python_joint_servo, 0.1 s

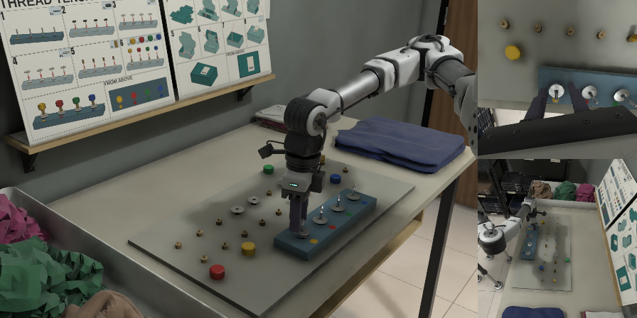R joints 44 96 -99 135 -92 79 -117, 554 132 73, 1 0 -100, 47 -88 0, 41. Torso joints 648. Base. Camera -42 793 597, 70 -59 -40, -64 -77 0
arm.servo_j([0.767, 1.684, -1.724, 2.358, -1.606, 1.378, -2.041])
arm.gripper.move(0.041)
torso.move(0.648)
base.move(0.000, 0.000, 0.000)

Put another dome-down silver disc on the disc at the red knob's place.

arm.servo_j([0.741, 1.683, -1.717, 2.237, -1.579, 1.382, -2.113])
arm.gripper.move(0.046)
